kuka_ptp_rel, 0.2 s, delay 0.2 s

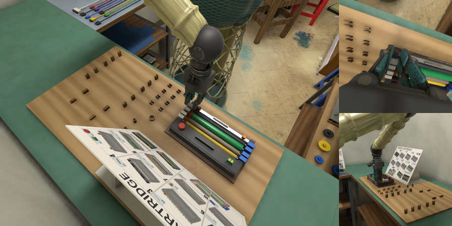R joints 112 5 60 102 -72 -59 -86, 622 183 76, 0 0 -100, 14 99 0, 21. Torso joints 618. Camera 986 290 585, -45 -26 -85, -51 86 1

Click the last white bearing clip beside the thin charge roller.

PTP_REL {A1 -0.52, A2 -0.22, A3 -0.13, A4 -0.28, A5 -0.39, A6 0.14, A7 0.37}
GRIP(0.0)
